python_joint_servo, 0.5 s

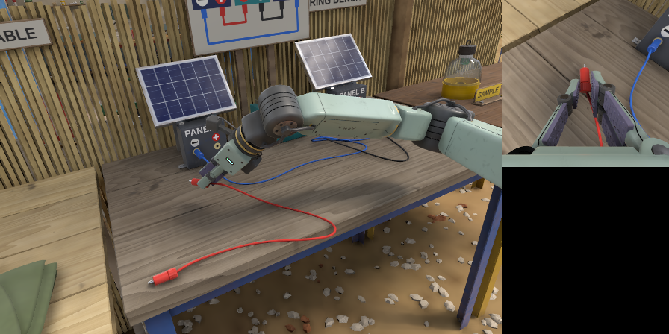R joints 33 83 -76 119 -126 73 42, 758 286 80, 60 44 -66, 66 -74 11, 17. Torso joints 566. Base. Camera 142 442 412, 82 -35 -45, -44 -90 -10
arm.servo_j([0.575, 1.450, -1.334, 2.076, -2.197, 1.266, 0.725])
arm.gripper.move(0.017)
torso.move(0.566)
base.move(0.000, 0.000, 0.000)

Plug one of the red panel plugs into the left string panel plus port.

arm.servo_j([0.570, 1.467, -1.315, 1.944, -2.285, 1.396, 0.938])
arm.gripper.move(0.000)
